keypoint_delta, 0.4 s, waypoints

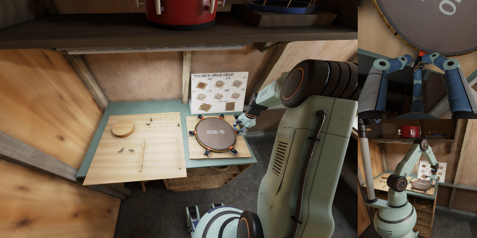R 395 642 440, 0 100 0, 14 0 99, 25, tips 0 -20 147, 18 9 147, -18 11 147. Base. Head -5 50. Camera 707, 0 77 64, 100 0 0

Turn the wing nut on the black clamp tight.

R493500505471500525529500476t500500500i499503500m501498499 B500500500 E500500
